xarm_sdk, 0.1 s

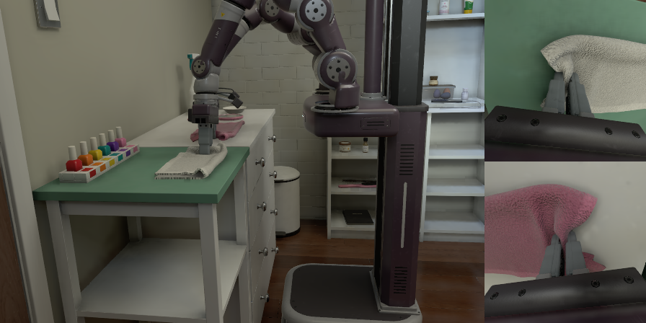R 447 42 816, 1 -21 -98, -4 98 -21, 10. L 410 274 816, 2 20 -98, 5 98 20, 10. Base. Camera 107 1421 1086, 17 -95 -25, -99 -16 -4
right.set_servo_cartesian([447.0, 42.5, 815.6, -167.6, 0.3, -177.9])
right.set_gripper_position(88)
left.set_servo_cartesian([410.3, 274.1, 816.2, 168.2, 0.3, 176.9])
left.set_gripper_position(87)
base.move(0.0, 0.0, 0.0)

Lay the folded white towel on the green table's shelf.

right.set_servo_cartesian([447.4, 42.6, 812.0, -167.7, 0.1, -177.9])
right.set_gripper_position(49)
left.set_servo_cartesian([410.9, 276.2, 811.7, 168.2, 0.3, 176.8])
left.set_gripper_position(47)
base.move(0.0, 0.2, 0.0)
